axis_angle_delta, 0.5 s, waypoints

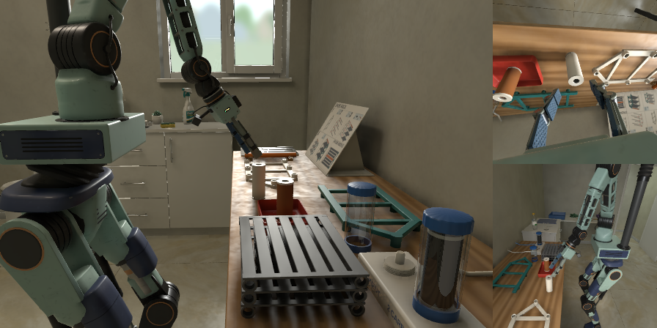R 390 248 161, 54 18 -82, -32 95 0, 70. Base. Camera 351 -767 354, 2 97 -23, 100 -3 -1

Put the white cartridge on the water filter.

position: 2.7 1.5 -8.6
base: 0.0 0.0 0.0
